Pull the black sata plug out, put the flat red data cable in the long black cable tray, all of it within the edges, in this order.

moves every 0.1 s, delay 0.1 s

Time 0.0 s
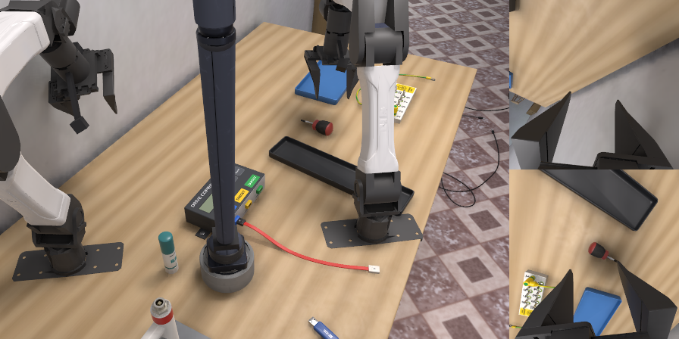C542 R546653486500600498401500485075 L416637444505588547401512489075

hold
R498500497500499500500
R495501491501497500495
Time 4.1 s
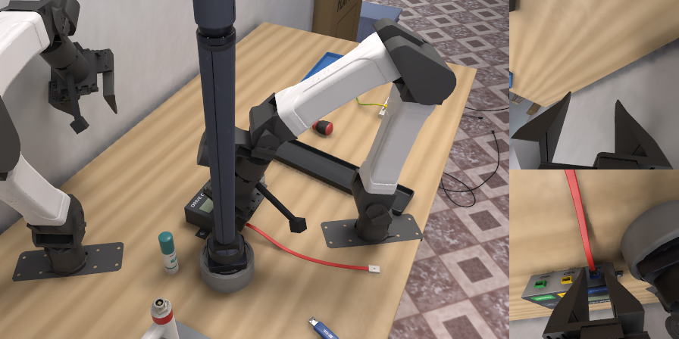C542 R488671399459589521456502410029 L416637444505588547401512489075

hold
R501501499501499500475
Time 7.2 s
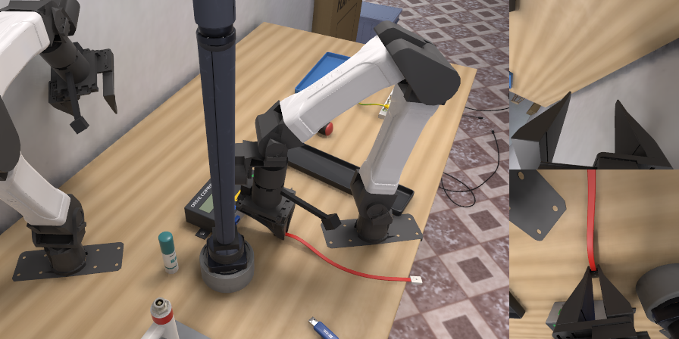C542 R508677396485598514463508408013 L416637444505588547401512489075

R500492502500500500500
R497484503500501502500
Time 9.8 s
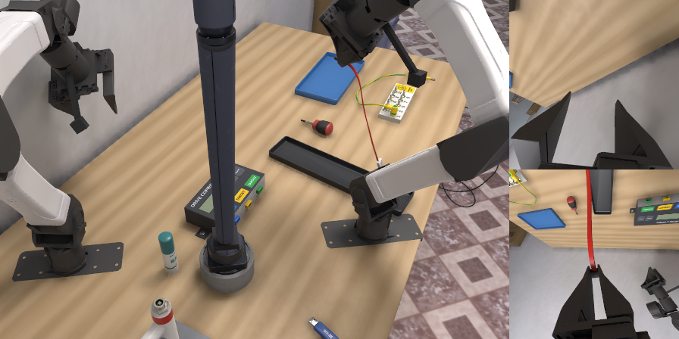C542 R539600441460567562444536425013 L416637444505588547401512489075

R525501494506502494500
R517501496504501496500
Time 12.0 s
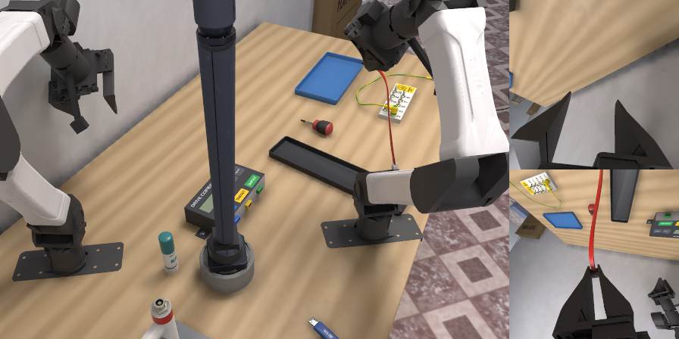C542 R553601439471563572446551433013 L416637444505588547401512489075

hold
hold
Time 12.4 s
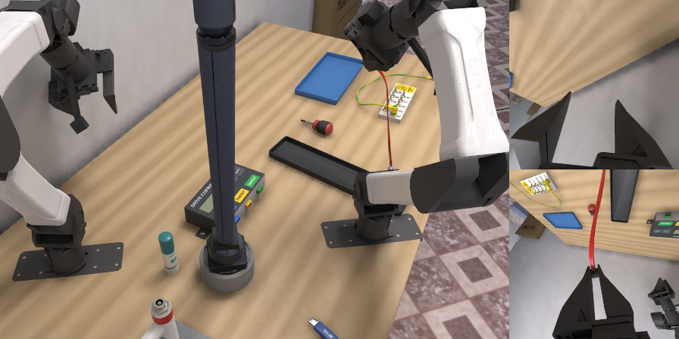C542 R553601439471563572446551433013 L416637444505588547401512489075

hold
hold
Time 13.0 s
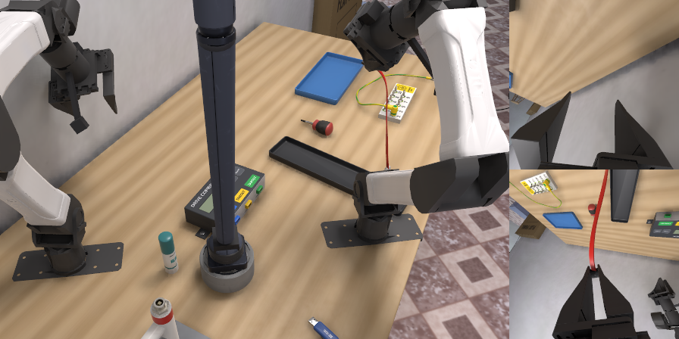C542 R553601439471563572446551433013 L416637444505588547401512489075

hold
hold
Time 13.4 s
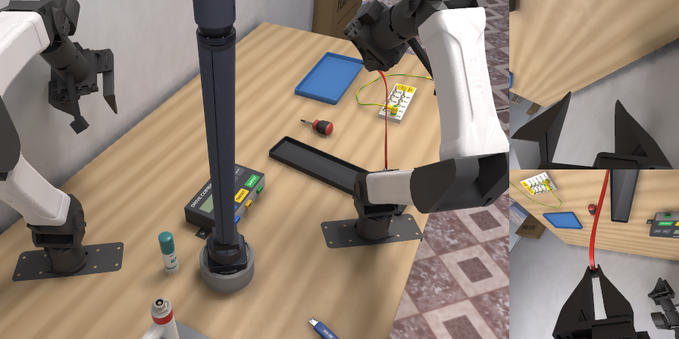C542 R553601439471563572446551433013 L416637444505588547401512489075

hold
hold
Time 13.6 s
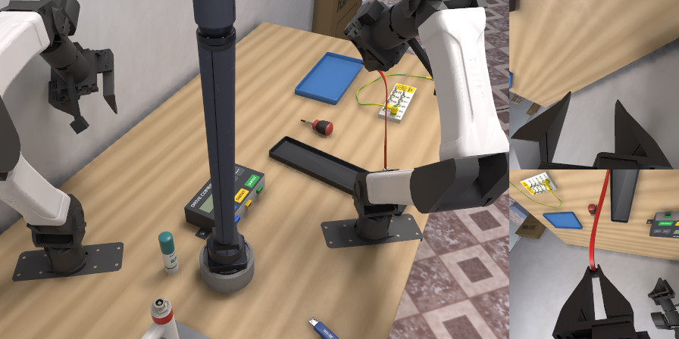C542 R553601439471563572446551433013 L416637444505588547401512489075

hold
hold
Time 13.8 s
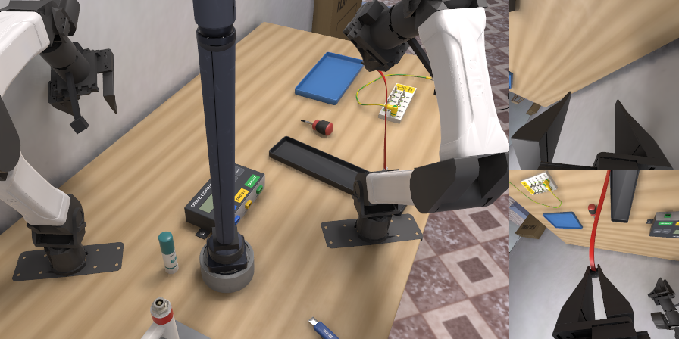C542 R553601439471563572446551433013 L416637444505588547401512489075

hold
hold
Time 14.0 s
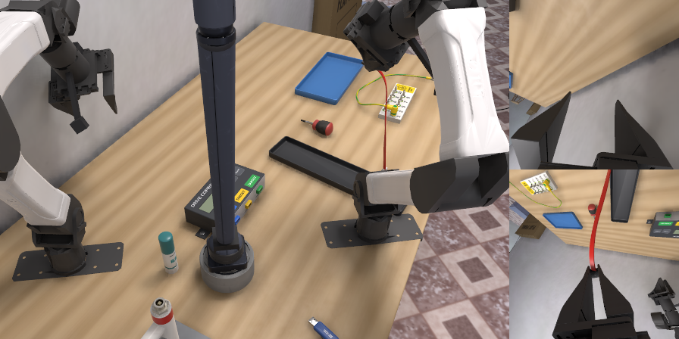C542 R553601439471563572446551433013 L416637444505588547401512489075

hold
hold
hold
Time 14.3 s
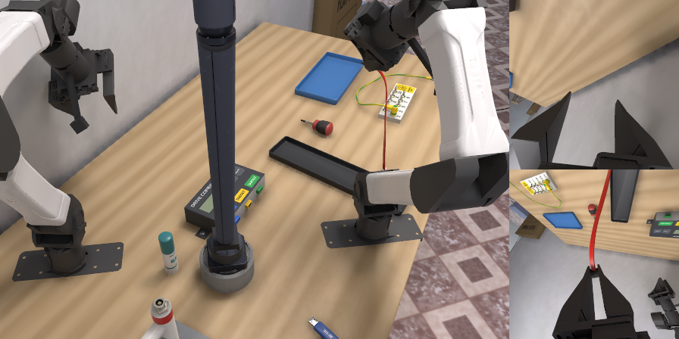C542 R553601439471563572446551433013 L416637444505588547401512489075

R498504499499500500500
R496509499498499501500
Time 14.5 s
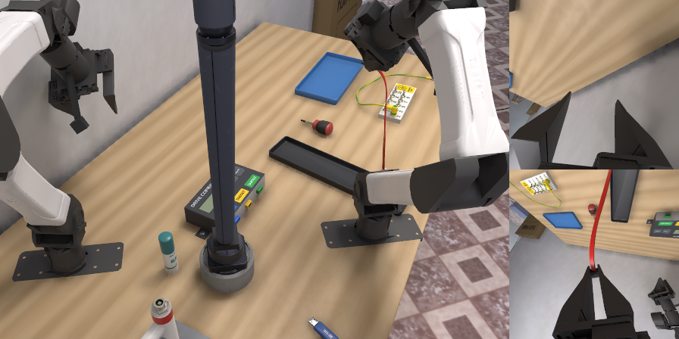C542 R553601439471563572445551433013 L416637444505588547401512489075

R491517500498499501500
R487523502496499501500
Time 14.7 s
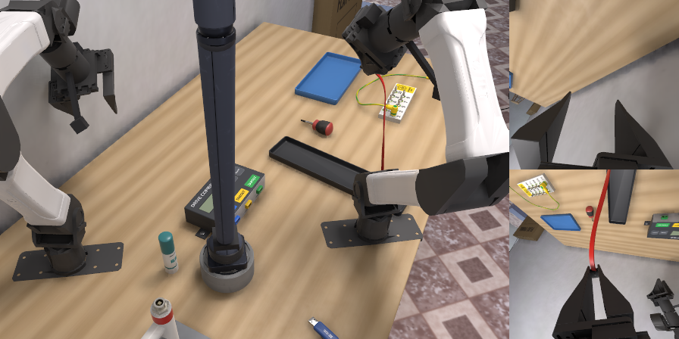C542 R552604438471565570445549432013 L416637444505588547401512489075

R481531505493497501500
R481535510490499501500
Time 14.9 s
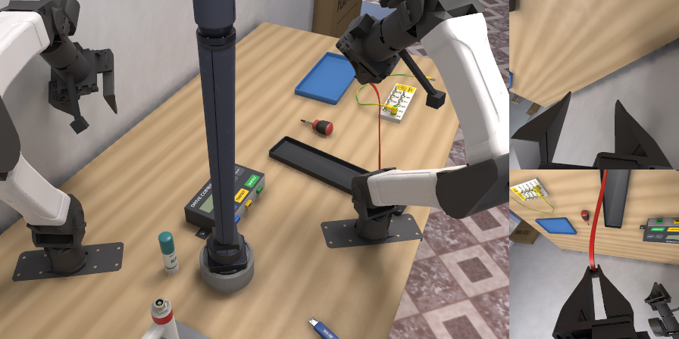C542 R549609438470567568446546430013 L416637444505588547401512489075

R477539516486499499500
R474540521482500497500
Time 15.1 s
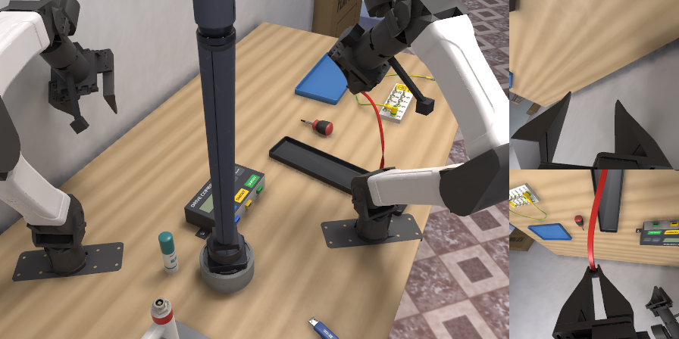C542 R546616441469572562446541426013 L416637444505588547401512489075

R473541523480501496500
R472542523480501496500
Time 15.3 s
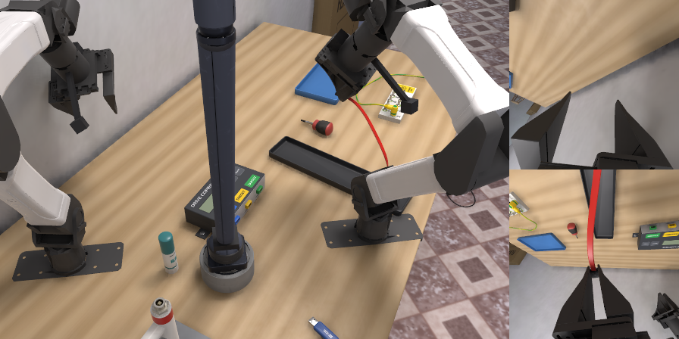C542 R542622444471578555447535423013 L416637444505588547401512489075

R472543522480502496500
R473544522480503496500
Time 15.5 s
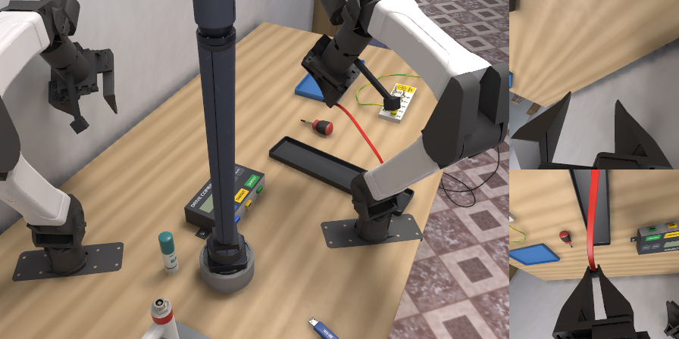C542 R536632450474587542447523419013 L416637444505588547401512489075

R475547520481503496500
R478545517484502496500
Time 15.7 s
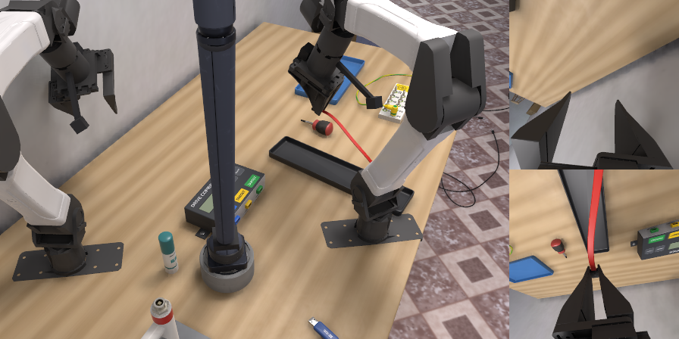C542 R531641455478593530445513418013 L416637444505588547401512489075

R480542515488501496500
R481540513490500496500
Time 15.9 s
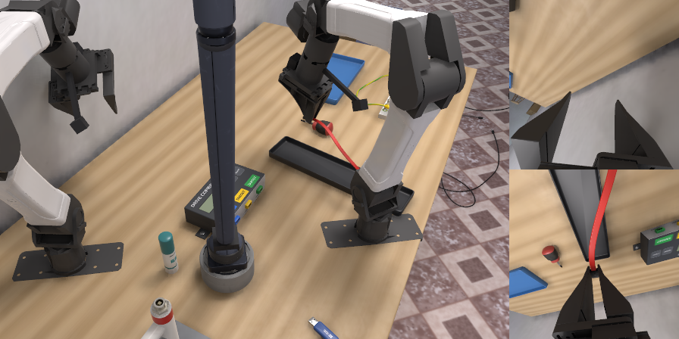C542 R527650458480596521443506418013 L416637444505588547401512489075

R485537513494501496500
R489536513495502497500
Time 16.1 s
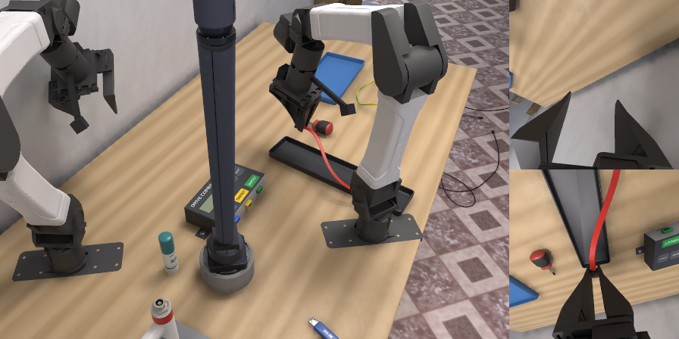C542 R524656460481597516444503417013 L416637444505588547401512489075

R491532511497501498500
R493528508497501498500
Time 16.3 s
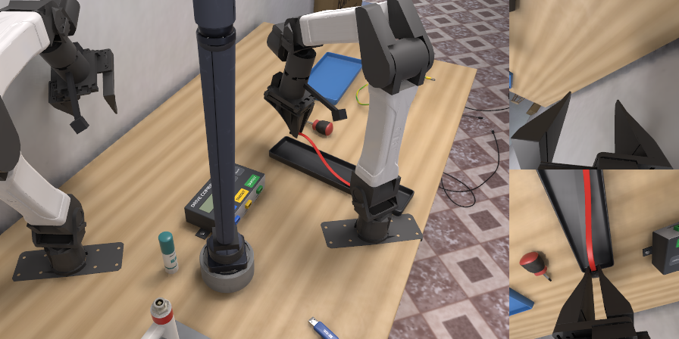C542 R521664463484598513443501418013 L416637444505588547401512489075

R495520504
R497514502498501499500
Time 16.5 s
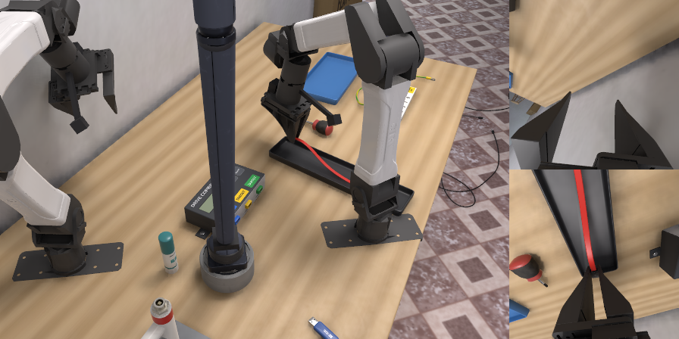C542 R519669464485598511443500418013 L416637444505588547401512489075

hold
R499504500
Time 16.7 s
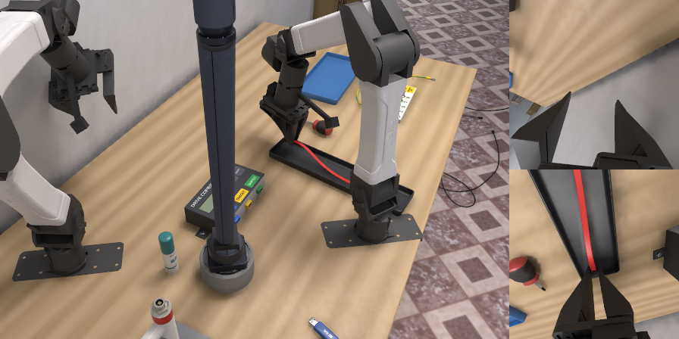C542 R519671465485598510442500418013 L416637444505588547401512489075

hold
hold
R500504500
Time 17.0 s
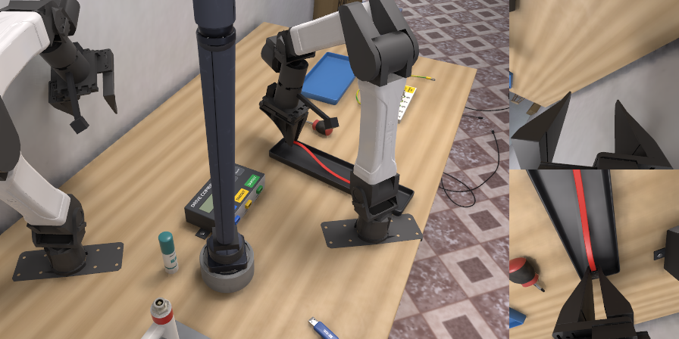C542 R519671465485598510442500418013 L416637444505588547401512489075

R500507500
R500510500
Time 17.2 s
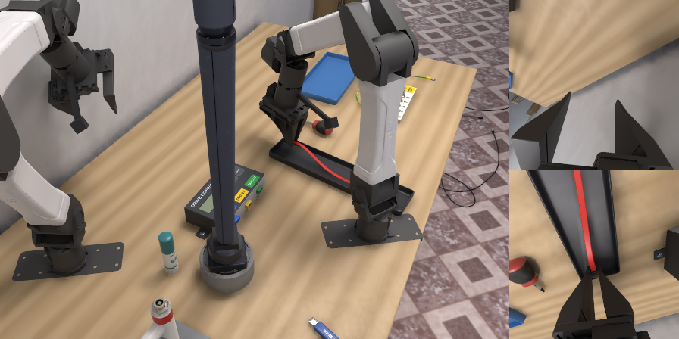C542 R519671465485598510442500418013 L416637444505588547401512489075

R500512500
R499511500
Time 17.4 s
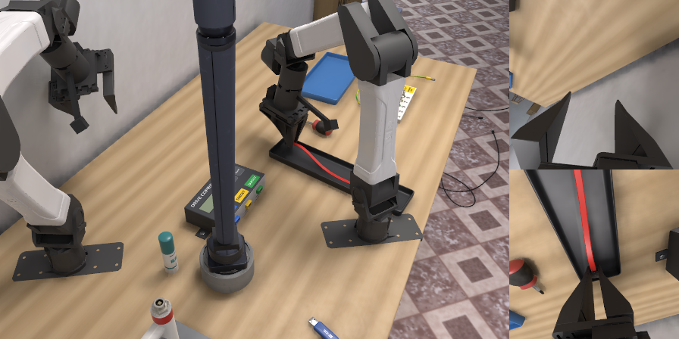C542 R519673465485598510442500419013 L416637444505588547401512489075

R500509500500499499515
hold
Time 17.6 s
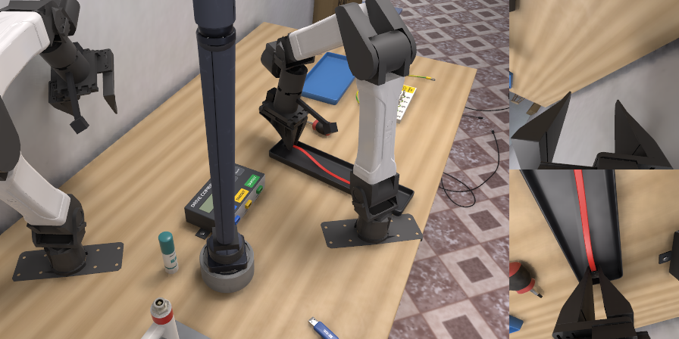C542 R519674465485598510442500418013 L416637444505588547401512489075

hold
R500502500
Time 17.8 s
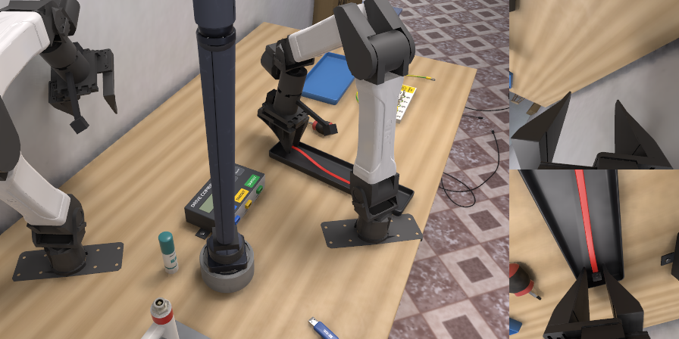C542 R519676465486598510443500418028 L416637444505588547401512489075

R500501500500500500500
R501495500501500501500
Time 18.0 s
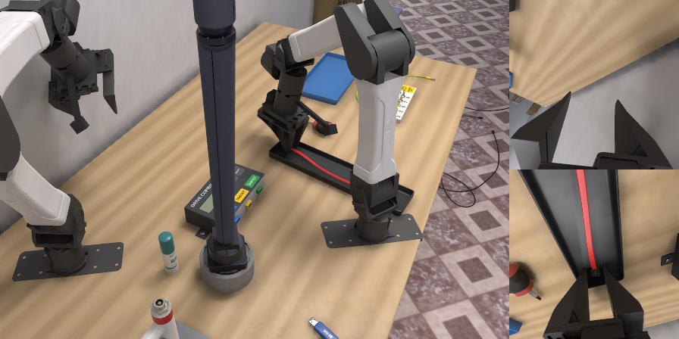C542 R519676465485598510443500418028 L416637444505588547401512489075

R502486499502500502500
R503470498504500505500
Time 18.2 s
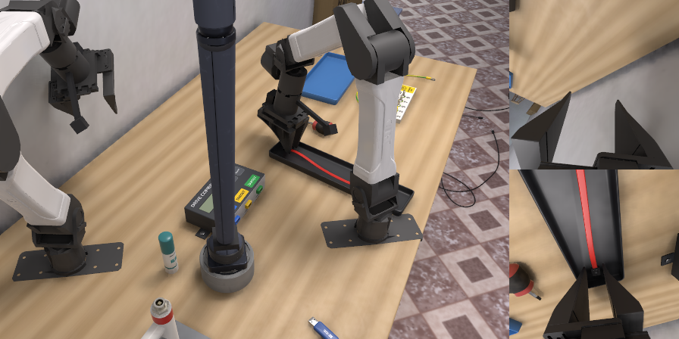C542 R519675465485598510442500418028 L416637444505588547401512489075

R505457497506500508500
R506449496508500511500
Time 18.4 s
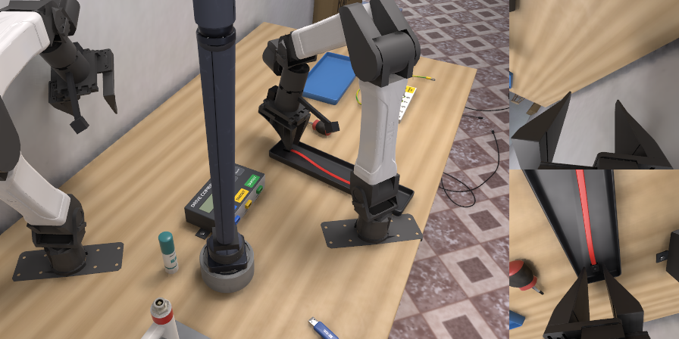C542 R520671464483598512442500418028 L416637444505588547401512489075

R507449495508500511500
R507460495506499509500
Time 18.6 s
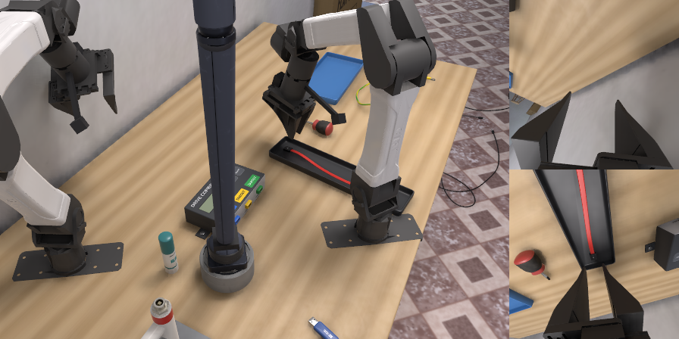C542 R521661464476595517442500418028 L416637444505588547401512489075

R505473496504499506500
R502486497502500504500
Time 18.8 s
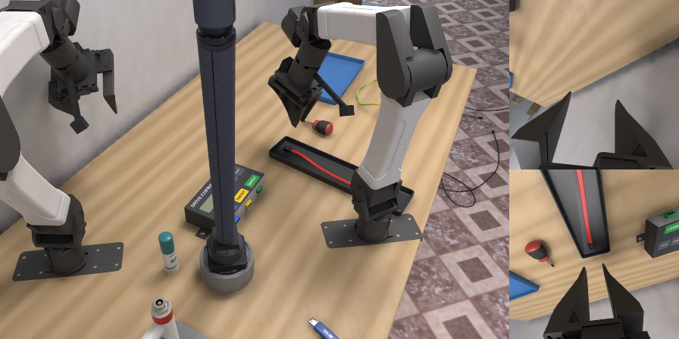C542 R522652463470593522442501418028 L416637444505588547401512489075

hold
R500496499
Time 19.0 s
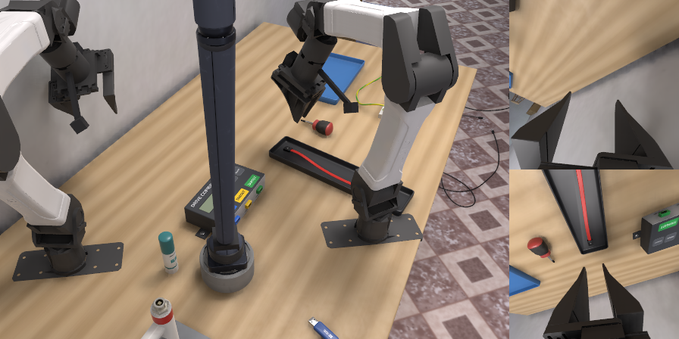C542 R523650463468592523442500418028 L416637444505588547401512489075

hold
hold
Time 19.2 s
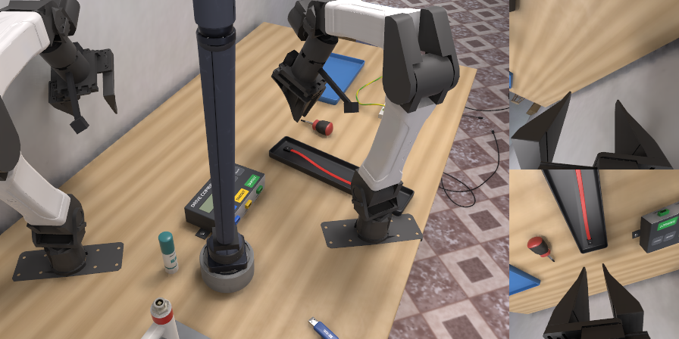C542 R523649463467592523442500418028 L416637444505588547401512488075

R500498500
hold
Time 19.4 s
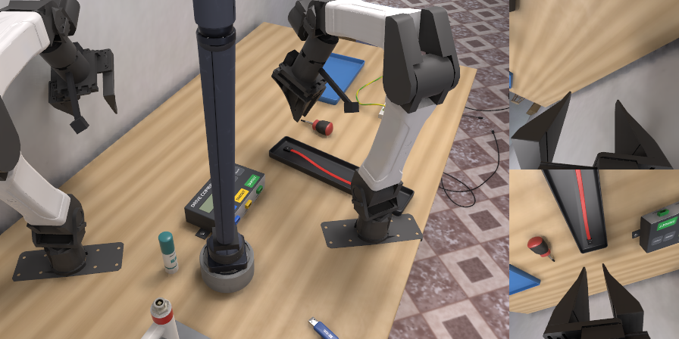C542 R523649462467592523442500418028 L416637444505588547401512489075

hold
hold
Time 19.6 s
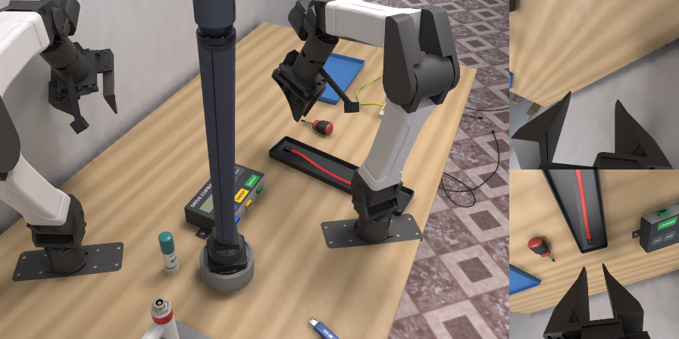C542 R523649463467592523442500418028 L416637444505588547401512489075

hold
hold
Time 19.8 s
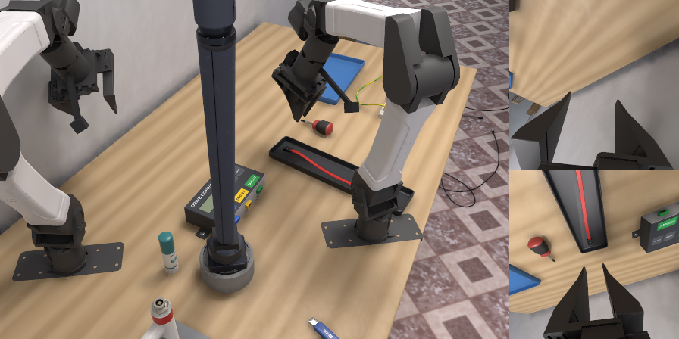C542 R523649463467592523442500418028 L416637444505588547401512489075

hold
hold
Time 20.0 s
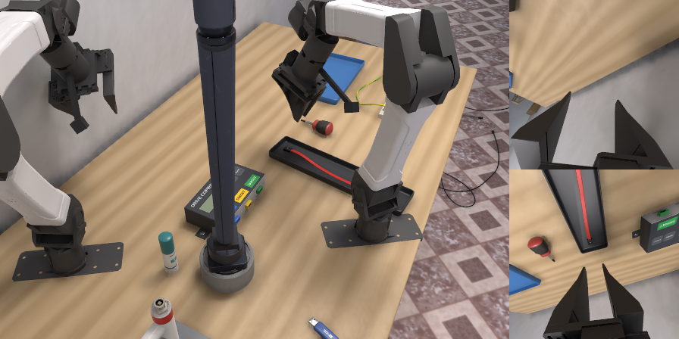C542 R523649463467592523442500418028 L416637444505588547401512489075

done
